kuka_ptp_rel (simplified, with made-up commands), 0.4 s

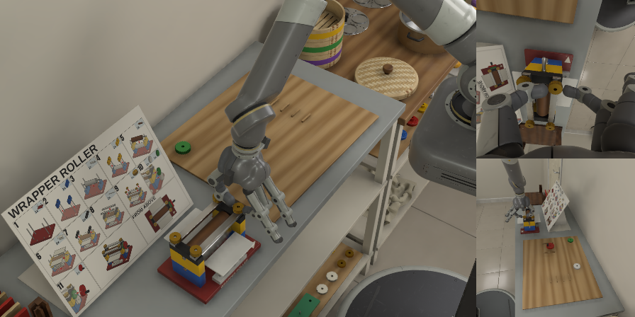R joints -5 46 40 111 -60 38 -107, 478 333 142, 6 11 -99, -99 12 -5, 25, tips 0 -25 158, 30 123 158, 0 23 160, -30 124 158. Torso joints 912. Base. Camera -48 1265 1397, 34 -61 -71, -88 -47 -2

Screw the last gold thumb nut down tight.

PTP_REL {A1 -0.06, A2 0.24, A3 0.07, A4 -0.46, A5 0.38, A6 0.74, A7 -0.11}
GRIP(15.2)
SET_thumb({thumb_x 0.0, thumb_y 4.3, thumb_z 0.0})
SET_index({index_x 0.0, index_y 0.8, index_z -0.9})
SET_middle({middle_x 0.0, middle_y -4.6, middle_z 0.1})
